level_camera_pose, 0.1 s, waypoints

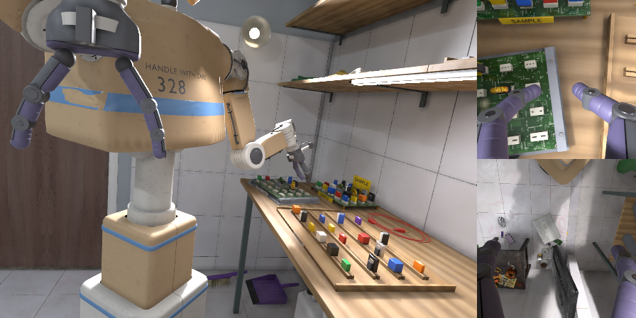R -160 65 336, 0 100 0, 98 0 18, 126, tips 0 -74 146, 0 74 147. L 316 291 1215, 49 86 16, 30 1 -95, 36, tips 0 27 146, 0 -26 146. Base. Camera 1204, 2 19 98, 99 -11 0
R460516334500600500598500518126t500500500i500500500 L579573554549586516530501405036t500500500i500500500 B500500500

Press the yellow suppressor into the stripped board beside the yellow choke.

L580573541549586516531500405036t500499500
